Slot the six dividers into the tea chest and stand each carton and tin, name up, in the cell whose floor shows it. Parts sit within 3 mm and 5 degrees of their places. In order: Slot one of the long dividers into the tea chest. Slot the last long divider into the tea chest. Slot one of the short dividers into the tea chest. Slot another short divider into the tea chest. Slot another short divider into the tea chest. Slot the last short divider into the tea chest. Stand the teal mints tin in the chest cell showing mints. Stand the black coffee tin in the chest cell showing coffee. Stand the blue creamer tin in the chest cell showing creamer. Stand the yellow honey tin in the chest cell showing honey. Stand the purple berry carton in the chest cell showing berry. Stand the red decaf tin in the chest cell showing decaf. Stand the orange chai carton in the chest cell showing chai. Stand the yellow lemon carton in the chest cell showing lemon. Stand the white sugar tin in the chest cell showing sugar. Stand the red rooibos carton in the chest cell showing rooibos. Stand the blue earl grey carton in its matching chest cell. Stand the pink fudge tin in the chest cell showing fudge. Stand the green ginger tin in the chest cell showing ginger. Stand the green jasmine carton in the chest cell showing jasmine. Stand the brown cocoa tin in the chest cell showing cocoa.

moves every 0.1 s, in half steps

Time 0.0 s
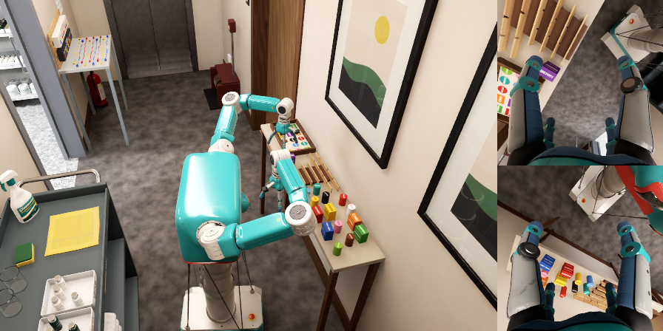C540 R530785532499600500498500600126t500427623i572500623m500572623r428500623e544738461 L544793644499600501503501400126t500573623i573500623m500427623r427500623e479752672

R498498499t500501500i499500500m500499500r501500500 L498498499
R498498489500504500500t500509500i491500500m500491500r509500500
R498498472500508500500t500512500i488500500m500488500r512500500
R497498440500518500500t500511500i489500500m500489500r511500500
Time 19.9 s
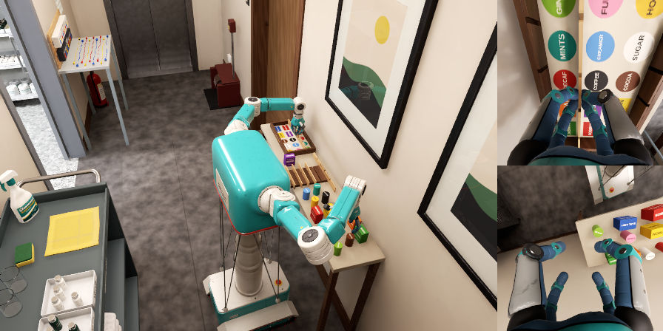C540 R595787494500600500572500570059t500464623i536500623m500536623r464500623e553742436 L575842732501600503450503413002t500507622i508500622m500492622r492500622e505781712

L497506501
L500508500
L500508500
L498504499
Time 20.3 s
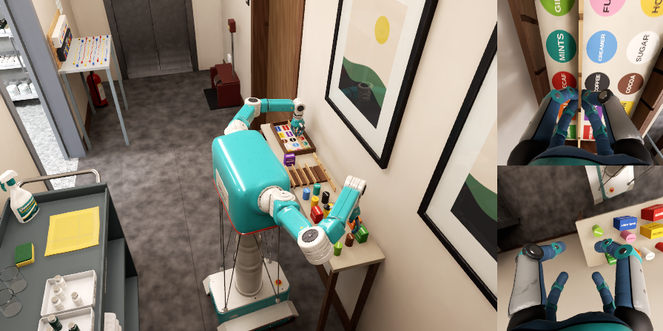C540 R595787494500600500572500570059t500464623i536500623m500536623r464500623e553742436 L575844732501600503450503414002t500507622i508500622m500492622r492500622e506782712

hold
hold
Lt500481487i470500476m500530475r530500475
Lt500493496i488500493m500512493r512500493
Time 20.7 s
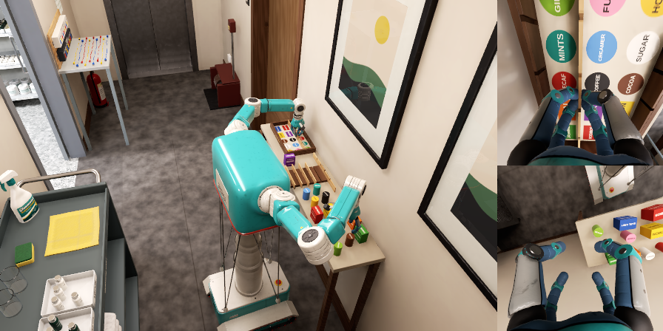C540 R595787494500600500572500570059t500464623i536500623m500536623r464500623e553742436 L575844732501600503450503414002t500507622i508500622m500492623r492500622e505782712

Lt500501500i501500500m500499500r499500500
Lt500502500i502500500m500498500r498500500
Lt500503500i503500500m500497500r497500500
Lt500504500i504500500m500496500r496500500
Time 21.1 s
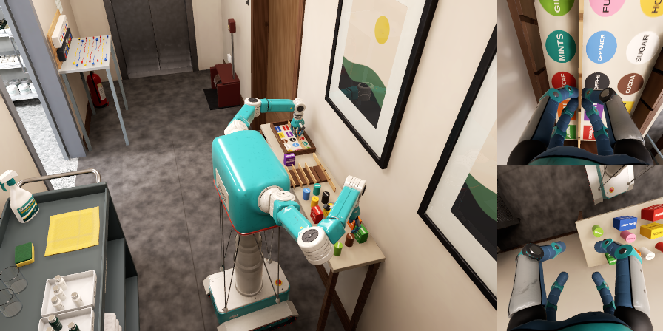C540 R595787494500600500572500570059t500464623i536500623m500536623r464500623e553742436 L575844732501600503450503414009t500511623i511500623m500488623r489500623e505782712

Lt500507500i507500500m500493500r492500500
Lt500507500i507500500m500493500
L499498502t500504500i504500500m500496500r495500500
hold
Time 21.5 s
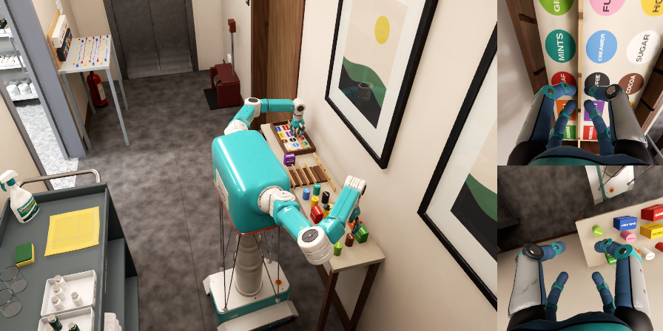C540 R595787494500600500572500570059t500464623i536500623m500536623r464500623e553742436 L575845733501600503450503414022t500518623i517500623m500482623r482500623e505782712

L498494499
L498482499
L502466494
L511460466499500497500
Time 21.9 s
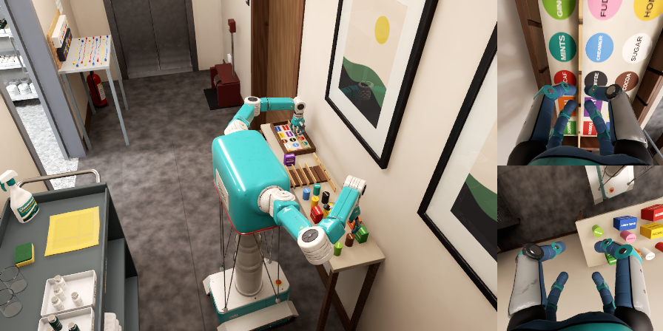C540 R595787494500600500572500570059t500464623i536500623m500536623r464500623e553742436 L575840731501600503450503414022t500518623i517500623m500482623r482500623e505781712

L522462433
L532476408501500496500
L536490394501500496500
L537496389499502494500
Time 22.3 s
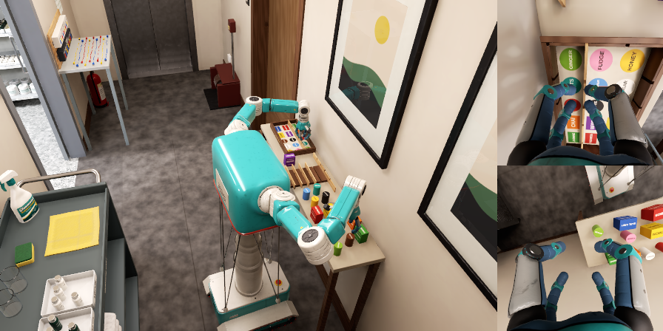C540 R595787494500600500572500570059t500464623i536500623m500536623r464500623e553742436 L583836710504600503450505414022t500518623i517500623m500482623r482500623e508780711

L538496388499502494500
L538498391501500496500
L540498389501500496500e551524474
L538496388499500494500
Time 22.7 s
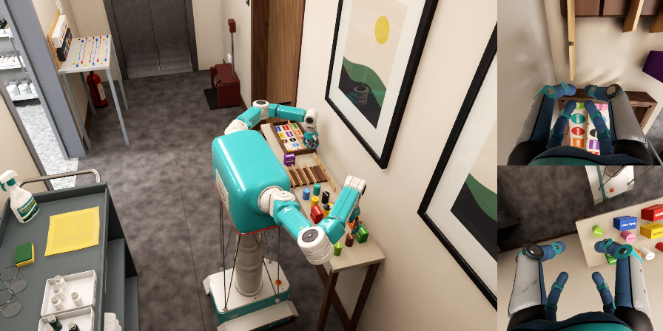C540 R595787494500600500572500570059t500464623i536500623m500536623r464500623e553742436 L592837686508600503449507414022t500518623i517500623m500482623r482500623e517783707

L537498389
L537498389501502496500
L537498392501502496500
L533496402499500494500
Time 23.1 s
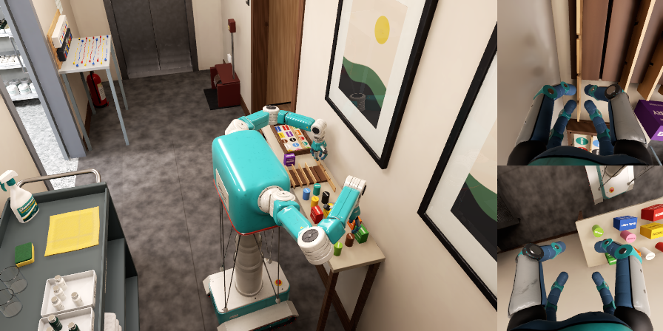C540 R595787494500600500572500570059t500464623i536500623m500536623r464500623e553742436 L601837662511599503449509414022t500518623i517500623m500482623r482500623e531787698

L528498417
L518502442499500497500
L511502466
L503502485
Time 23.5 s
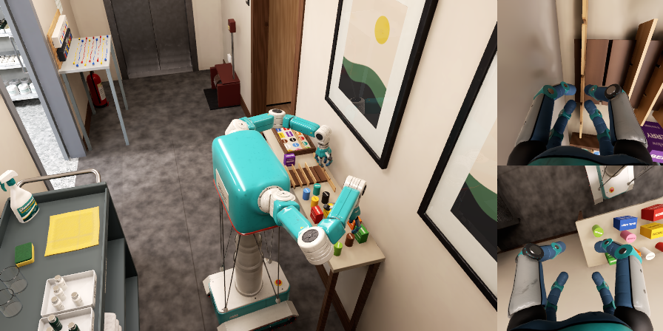C540 R595787494500600500572500570059t500464623i536500623m500536623r464500623e553742436 L605837651513599503449510414022t500518623i517500623m500482623r482500623e539788691

hold
hold
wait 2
L501514498498502506500
L503532499498504513500
